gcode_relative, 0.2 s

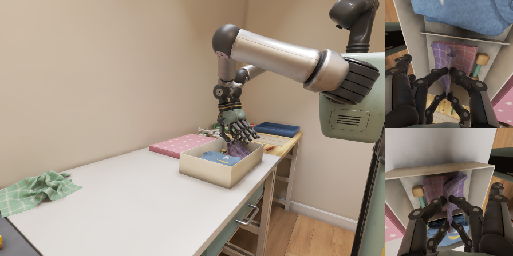R 462 -32 106, -25 9 -96, -97 -2 25, 0, tips 0 -12 144, 23 87 141, 0 6 146, -23 89 140. L 463 57 108, -26 -10 -96, 97 -1 -26, 0, tips 0 9 145, 23 -78 145, 0 -8 146, -23 -79 145. Base. Camera 96 966 352, 53 -82 -19, -83 -55 5

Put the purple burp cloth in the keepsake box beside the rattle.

T1 G91 G1 X3.3 Y-0.4 Z-2.9 A-0.1 B0.3 C0.0 S0.0
T2 G91 G1 X4.2 Y-0.4 Z-2.7
